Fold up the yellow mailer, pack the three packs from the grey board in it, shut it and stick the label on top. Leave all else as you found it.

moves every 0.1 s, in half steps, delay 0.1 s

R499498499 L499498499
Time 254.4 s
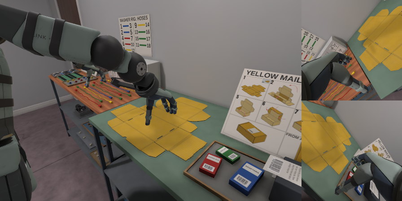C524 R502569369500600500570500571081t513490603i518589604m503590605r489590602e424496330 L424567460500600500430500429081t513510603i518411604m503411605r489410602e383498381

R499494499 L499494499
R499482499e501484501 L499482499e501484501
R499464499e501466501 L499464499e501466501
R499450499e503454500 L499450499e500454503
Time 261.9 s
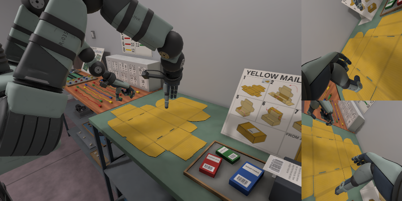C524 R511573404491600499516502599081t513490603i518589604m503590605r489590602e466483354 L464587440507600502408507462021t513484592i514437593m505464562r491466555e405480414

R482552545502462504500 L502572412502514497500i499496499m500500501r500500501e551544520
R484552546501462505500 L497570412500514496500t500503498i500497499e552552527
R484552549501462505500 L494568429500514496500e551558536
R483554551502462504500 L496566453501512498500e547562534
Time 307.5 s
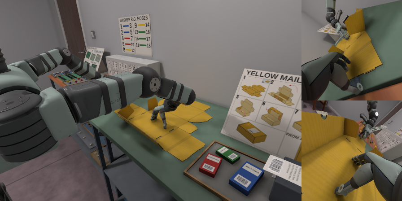C524 R501616433485599496441494580081t513489602i518589604m503590605r489590602e494541369 L451617487515598492416517551030t513490591i513431591m505463562r491466555e385532470

L512502488
L511502490
Rt494507501 L511504490t501499500
L512504488t502498500
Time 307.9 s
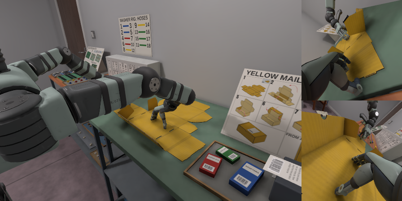C524 R501616433485599496441494580081t513488602i518589604m503589605r489590602e494541369 L452617485515599492416517551032t511492591i513431591m505463562r491466555e385531470

Rt494507501
Rm500492503 Lt503497499
Lt503496499
Lt503495499
Lt503495499
hold
Rm501493503 Lt504495498
Lt504494498
hold
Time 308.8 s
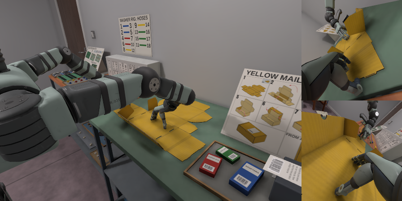C524 R501616433485599497441494580081t512488602i518589604m503589605r489590602e494541368 L452617485515599492416516551032t511492591i513431591m505463562r491466555e386531470

L513504487t504494498
hold
Rm501494503 L514502485493502496500
L514498485490502494500
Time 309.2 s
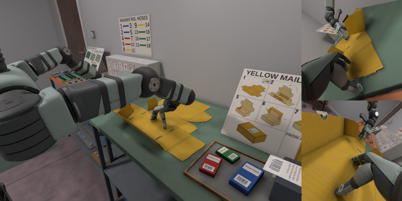C524 R501616433485599497441494581081t513488602i518589604m503589605r489590602e494541368 L452617486515598491416517551031t512491591i513431591m505463562r491466555e386531470

L514496485487500490500
L514494485487500490500t505494497
Rm501495502 L514492485487500490500
Rt493507501m500495502 L516490486487500490500t505493496
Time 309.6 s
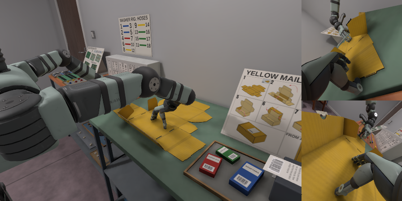C524 R501616433485599497441494581081t513488602i518589604m504589605r489590602e494541368 L452617485520597485417525550032t512491592i513431591m505463562r491466555e383534471

L514490488489500491500
L514488488491500492500
Rt495507501m500498503 L514484488t502494496
Rt496507501 L517482484t501495496
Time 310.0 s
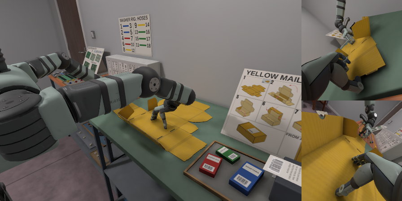C524 R501616433485599497441494581081t511487602i518589604m504587605r489590602e494541368 L452614485524595479418532548029t515489590i513431591m505463562r491466555e380538471

Rm500499503 L518478483497502498500
Rt497507501m500499503 L519478481t500496497
Rm500500503 L521476480t500497498
L521476480
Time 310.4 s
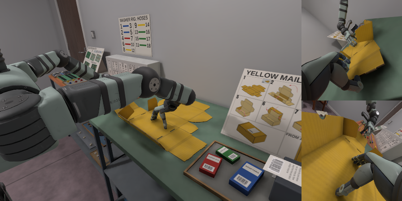C524 R501615433485599497441494580081t511488602i518589604m504588605r489590602e494541368 L453608484525594478419533548028t515488590i513431591m505463562r491466555e380534471

Rt498506501m500500502 L522476479t499498498
Rm500500502 L522478479t499499498
Rt499506501m500501502 L520486482t498500499
Lt498501499
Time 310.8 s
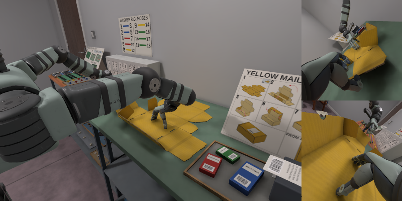C524 R501615433485599497441494580081t510489602i518589604m503588606r489590602e494541368 L455603481525594478419533548027t515486590i513431591m505463562r491466555e380530471

Rt500505501 Lt498502499
R491542492m500501501 Lt498502499
Lt498502499
Rt501505501 Lt497502499
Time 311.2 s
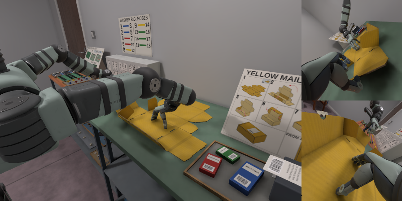C524 R501615433485599497441494580081t511489602i518589604m503589606r489590602e494541368 L456603481525594478419533548029t514489590i513431591m505463562r491466555e380529470

Rm500502501
L507506497500500500500t498501499
Rt501505501 L499512506509500508500
Rt501505501 L488520521518500516500t500501499
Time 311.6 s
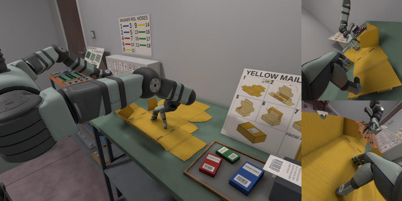C524 R501616433485599496441494580081t512489602i518589604m504589605r489590602e494541368 L456604481523595480418530549030t511490591i513431591m505463562r491466555e381528470

Rt501505501m499503501 L479532531519502514500t501501500
L476546532514502511500
Rt502505501 L487556518
L505552496t501500500
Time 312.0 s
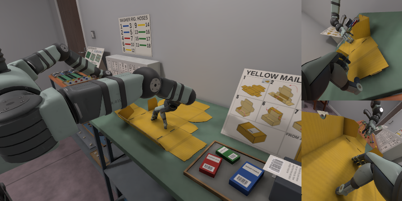C524 R501616433485599496440494580081t512490602i518589604m504589605r489590602e494541368 L452611486515598490417518552030t512490591i513431591m505463562r491466555e383527470

Rm498503501 L521536477
L529512468
L526470469
L520432479
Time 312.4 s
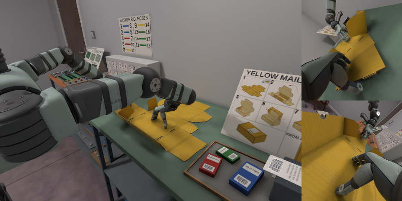C524 R501616433485599496440495580081t512490602i518589604m504589605r489590602e494541368 L455616482515598490417518552030t513490591i513431591m505463562r491466555e387531469

Rt502505501 L522414476
Rt503505501 L529416468
Rm498504502 L537426459
L543434449e506450478
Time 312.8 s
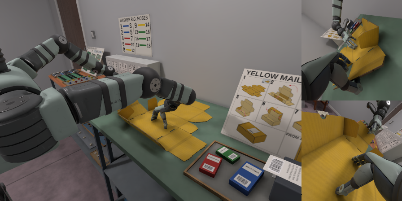C524 R501616433485599496440495580081t512490602i518589604m504589605r489590602e494541368 L461597475515598490416518552031t513491591i513431591m505463562r491466555e387515465

L548448440e512458477
L553460436e523468477
Rt504504501 L558474432
Rm497504501 L560486429
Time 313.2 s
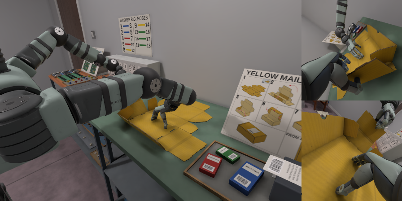C524 R501615433485599496440494580081t512490602i518589604m504589606r489590602e494541368 L470588463515598490416518552031t513491591i513431591m505463562r491466555e389509461

L558502428
L557518429t502497500
Rm498504500 L537524455
Rt505504501 L512524484t503496499
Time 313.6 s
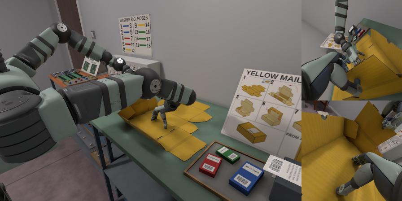C524 R501615433485599496440494580081t511490602i518589604m503589606r489590602e494541368 L483586448515599492417517553033t511492591i513431591m505463562r491464555e400505455

Rt506504501 Lt503496499
Lt503496499r501502500
Lr501503500
hold
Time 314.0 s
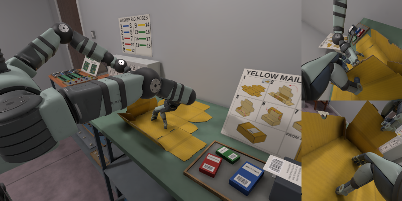C524 R501616433485599496440494580081t512490602i518589604m503589605r489590602e494541368 L483587448515599491417517553030t512490591i513431591m505463562r492465555e400506455

hold
Rt506504501m498504501 Lt503498499r500503501
hold
L493504508497498501500
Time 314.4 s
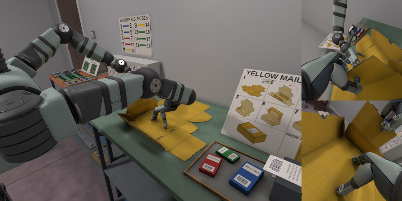C524 R501615433485599496440494580081t512490602i518589604m504589605r489590602e494541368 L483588448515599491417517553030t512490591i513431591m505463562r492466554e400506455

Rm498505501 L475482534
Rt506504501 L454458561t503498499
L440448579t503498499r500501501
Rm497505500 L442456577t501500500
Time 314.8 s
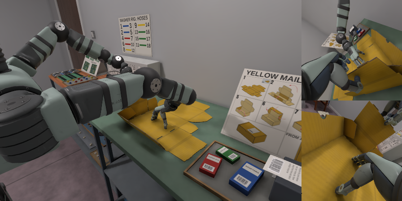C524 R501615433485599496440494580081t513490602i518589604m504589605r489590602e494541369 L476582455514599491417517552028t515488590i513431591m505463562r492468556e395504456

L464476551t498502500r500498500
Rm497505500
Rt507504501 Lt498502500
hold
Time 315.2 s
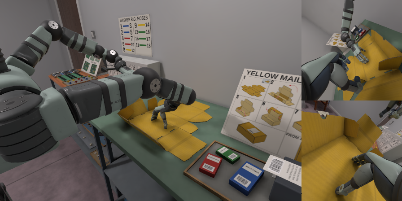C524 R501616433485599496440495580081t512490602i518589604m504589605r489590602e494541368 L470577463515598490416518552029t513489591i513431591m505463562r492467556e387502458

hold
hold
L500504504
hold
hold
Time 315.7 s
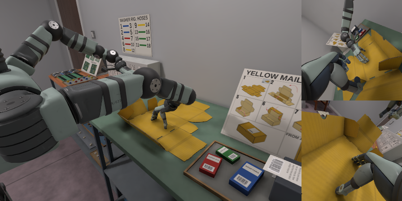C524 R501616433486599496440495579081t512490602i518589604m504589605r489590602e494541368 L470577463514598490416517552030t513490591i513431591m505463562r492466556e387502458

Rm497506501
Rt507504501
hold
hold
Rt508504501
hold
Rm496506500
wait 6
Rm497507500
hold
hold
hold
hold
Rt509503501
hold
hold
Rm496507500
hold
Rm496508500
hold
hold
Rm496508499
hold
hold
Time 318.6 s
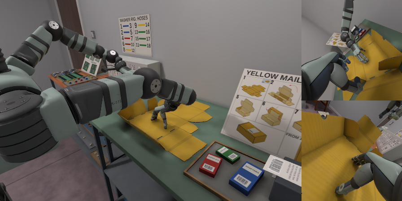C524 R501615433485599496439494579081t513490603i518589604m503589605r489590602e494541368 L470577463514598490416517552030t513490591i513431591m505463562r492466556e387502458

hold
Rm497507500
hold
Rm497506500
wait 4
Rm498505500
hold
Rm498505501
hold
hold
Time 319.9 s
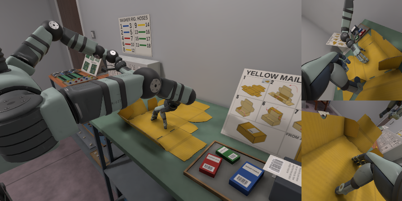C524 R501616433486599496439495579081t513490603i518589604m503591605r489590602e494541369 L470577464514598490416517552030t513490591i513431591m505463562r492466556e387502458

Rm497504501 Li500500501
Lt500502504i500497505m500500505r500500501
Lt501508511i501490512m499496521r499500515
Lt501514513i503484512m498476538r498487537
Lt499517508i504487507m499456535r498461545
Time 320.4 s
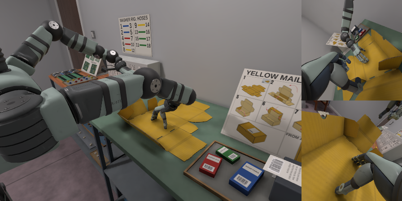C524 R501615433485599496439494579081t513490603i518589604m503591605r489590602e494541368 L470577464514598490416517552039t514495598i513423601m504463576r491468564e387502458

Lt501512503i502493502m501457521r499449531
Lt499505500i502497500m499471506r499457511
Rm497503500 Lt499503500m499483501
Lm499491500r500489498
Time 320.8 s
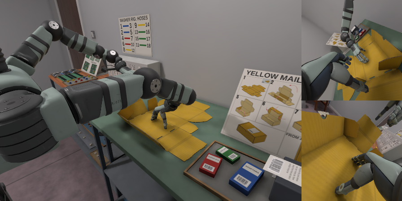C524 R501615433485599496439494579081t513490603i518589604m503591605r489590602e494541368 L470577464514598490416517552081t514509604i516411604m504417606r489417604e387502458

Rt508503500
hold
hold
R492524490
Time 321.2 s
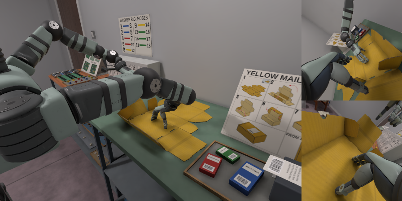C524 R501616433486599496439495579081t513489602i518589604m503591605r489590602e494541369 L470577464514598490416517552081t513510603i517411604m503410606r490410602e387502458

R495502492t507504501
R498468496m499501502 L499500502
R498430499t497500501
R496396500t494498501m502497500
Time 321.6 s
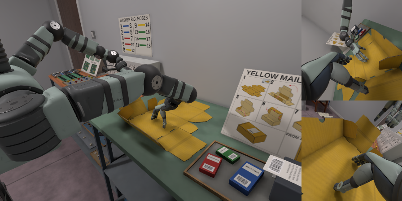C524 R502609433484598493440496580081t519493603i518589604m501593606r489590602e493535368 L470578465514598490416517552081t513510603i517411604m503410606r490410602e387502458

R495388497t494497500
R495408497501506498500m502498499
R499438495501514498500
R497466486502524497500
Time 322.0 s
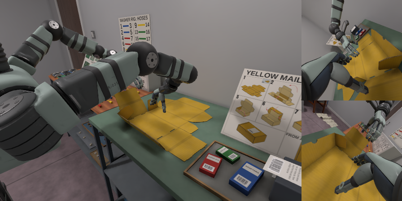C524 R501592433485599493442497582081t513490603i518589604m503590605r489590602e492523367 L470577464514598490416517552081t513510603i517411604m503410606r490410602e386502458

R495482474506534494500 L504502493502500501500
R493488454507538492500 L519508465507504511500
R494488440507540492500 L541516433514510520500
R495490424507540492500 L560528421514512516500
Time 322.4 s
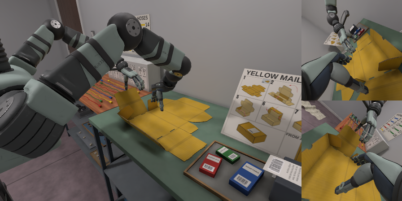C524 R500587426489599501467495594081t513490603i518589604m504590605r489590602e479502366 L473579458507600494417509555081t512510603i517411604m503410606r490410602e394499454

R495494412506540494500 L567538428509510508500
R493494404504538493500 L565548443506508501500
R489494399504538493500e474446454 L559558454504508498500
R487494391504538493500e483448443 L537572471502506497500
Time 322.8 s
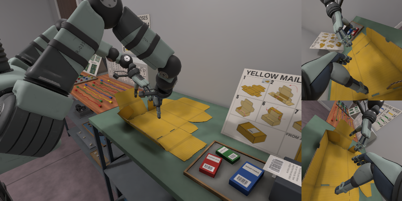C524 R500586407496600508495492600081t513490603i518589604m504590605r489590602e470489359 L487589446503600499421503561081t512510603i517411604m503410606r490410602e409505448

R487496391504534493500e489460449 L517582484502504497500
R490498428502522497500 L503586495
R493500473 L498586499
L496574502
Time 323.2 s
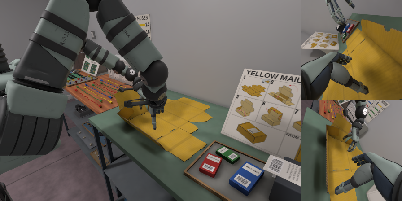C524 R499585392500599510511490599081t513490603i518589604m504590605r489590602e469483351 L490607444504600500422504563081t512510603i517411604m503410606r490410602e416516450

L499554502
L498528499
L498508496
hold
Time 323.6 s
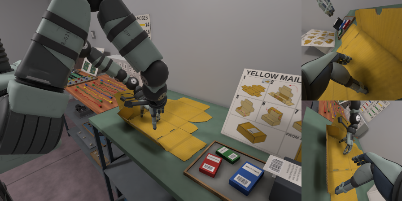C524 R499585392500600510511490599081t513490603i518589604m504590605r489590602e468483352 L490614445505600500422504562081t512510603i517411604m503410606r490410602e417522450

hold
hold
hold
R500500500 L497498498
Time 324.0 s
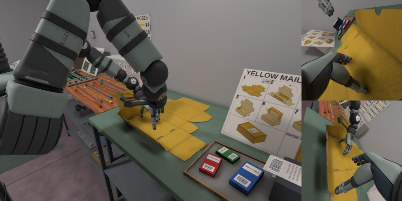C524 R499585392500600510511490599081t513490603i518589604m504590605r489590602e468483352 L490614444505600500422504562081t512510603i517411604m503410606r490410602e417522450

R501500498 L496496495
hold
hold
hold
L498500499
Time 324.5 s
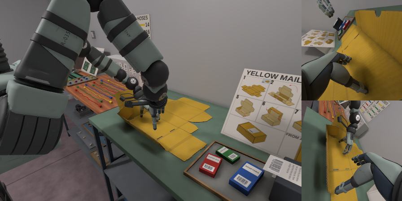C524 R499586392500600510511490599081t513490603i518589604m504590605r489590602e469483352 L489614444505600500422504562081t512510603i517411604m503410606r490410602e417521450

L498506499
L497510498
L497512498
L498512499
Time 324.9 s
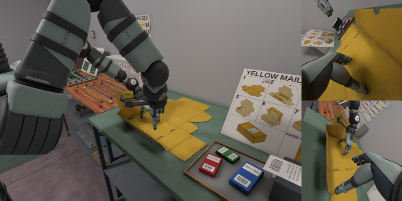C524 R499586392500600510511490599081t513490603i518589604m504590605r489590602e469483352 L489615444505600500422504563081t512511603i517411604m503410606r490410602e418522450

L497512501
Lt501498501
L496512500
L496514500
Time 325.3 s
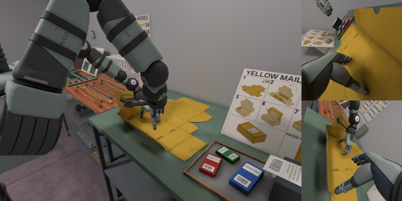C524 R499586392500600510511490599081t513490603i518589604m504590605r489590602e469483352 L490615444505600500422504563081t512512603i517411604m504411605r490410602e418522450

Lt501497501
hold
Lt501496501
hold
L492512505
L486512512t501495502
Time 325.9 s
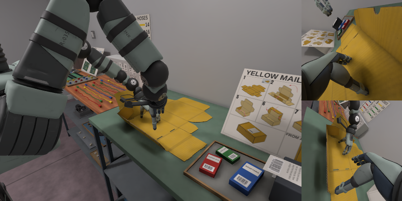C524 R499586392500600510511490599081t513490603i518589604m504590605r489590602e469483352 L490615444505600500422504563081t513512602i517411604m504410605r490410602e418522450

L479514520t501495502
L474514524
L472516527t499500500
L473514528t499502499
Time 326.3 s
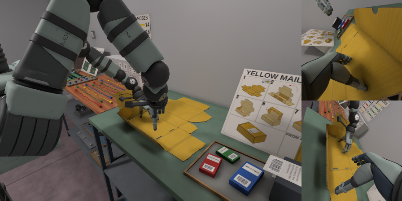C524 R499586391500600510511490599081t513490603i518589604m504590605r489590602e469483352 L487615447504600501422503563081t514505605i517411604m503410605r490410602e416522451

R498500503 L472514530t498504498
L473514528t498505498
L475514525t498506498
Lt498507498
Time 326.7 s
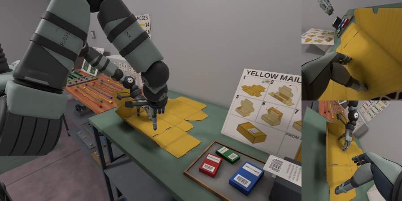C524 R499586392500600510511490599081t513490603i518589604m504590605r489590602e469483352 L483615452504600501422503563081t514507604i517411604m503410605r490410602e414521454

L490514505t498506498
L498512496t498504498
L502512489
L507512485t499500499
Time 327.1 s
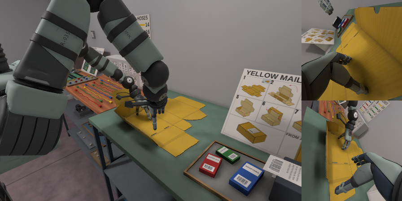C524 R499586392500600510511490599081t513490603i518589604m504590605r489590602e469483352 L483615452505600501422503562081t512512602i517411604m503412605r490410602e414522454

L508512484t499497501
Lt500495502
Lt501492503m501496500
Lt502490503
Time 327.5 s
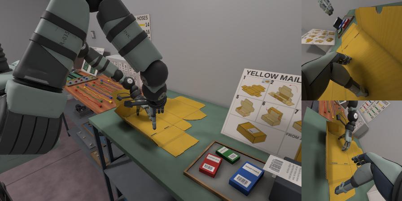C524 R499586392500600510511490599081t513490603i518589604m504590605r489590602e469483352 L485615450506600500422504562081t511514601i517411604m503412605r490410602e414522453

Lt502489503m501496500
hold
hold
Lt503491502
Lt503492502
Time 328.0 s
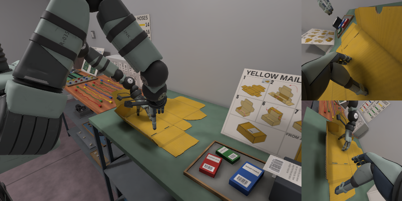C524 R499586392500600510511490599081t513490603i518589604m504590605r489590602e469483352 L485615450505600501422503562081t511512602i517411604m504410605r490410602e415522453

hold
Lt503494501
Lm499500500
Lt503495501m499500500
Lm500501500
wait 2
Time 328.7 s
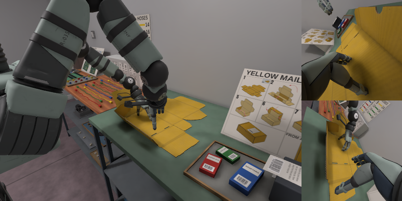C524 R499586392500600510511490599081t513490603i518589604m504590605r489590602e469483352 L485615450505600501422503563081t512512602i517411604m503410605r490410602e415522453

hold
hold
Lm499501501
hold
hold
Lt504494501
Lm500501501
hold
Lm500502500
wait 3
Lm499502501
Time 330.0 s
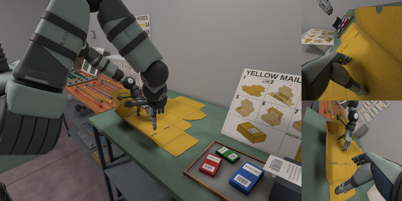C524 R499586392500600510511490599081t513490603i518589604m504590605r489590602e469483352 L485615450505600501422503563081t513511602i517411604m503410605r490410602e415522453

hold
L496514495
L498520496
L498526496
L496530495t503494502
L496534495
L495536497
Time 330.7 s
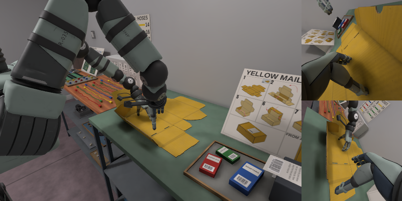C524 R499585392500600510511490599081t513490603i518589604m504590605r489590602e469483352 L485615450506600501422504563081t513513602i517411604m503411605r490410602e415522453

Lt503493502
L494538499t503492502
Lm499499501
L492538498m499498501
Lt502492502
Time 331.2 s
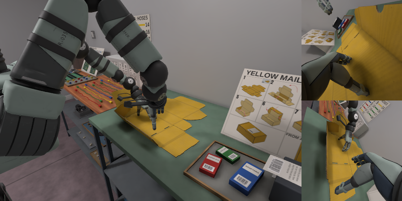C524 R499585392500600510511490599081t513490603i518589604m504590605r489590602e469483352 L485615450506600501422504563081t513514602i517411604m504412605r490410602e415523453

Lm499497501
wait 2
Lm498496501
Ri499500500m500494500r500499500 Lt501492502
Ri498500500m500472495r500483501 Lm498495501
Ri496500500m501453478r501456489
Ri496500500m501456464r502447464
